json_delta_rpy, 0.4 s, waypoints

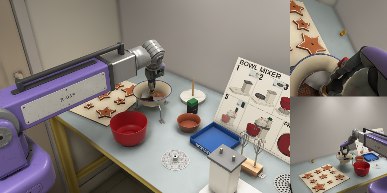R 676 40 989, 0 -1 -100, 73 68 -1, 18, tips 14 30 122, 24 63 123, 6 64 123, -8 29 64, -17 31 57. Base. Camera -107 -759 1683, 57 61 -56, 71 -71 -5

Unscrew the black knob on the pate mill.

{"arm": {"position": {"x": -0.3, "y": 0.7, "z": -0.8}, "rotation": {"roll": 0.8, "pitch": -0.2, "yaw": 35.4}, "grip": 0.04, "thumb": {"thumb_x": 3.8, "thumb_y": 18.9, "thumb_z": -7.9}, "index": {"index_x": -2.0, "index_y": -11.2, "index_z": -2.9}, "middle": {"middle_x": -1.0, "middle_y": -11.0, "middle_z": -5.0}, "ring": {"ring_x": -0.2, "ring_y": 0.2, "ring_z": -1.5}, "little": {"little_x": 0.5, "little_y": 0.0, "little_z": 0.8}}, "base": {"forward": 0.2, "left": 0.0, "turn_left": 0.0}}
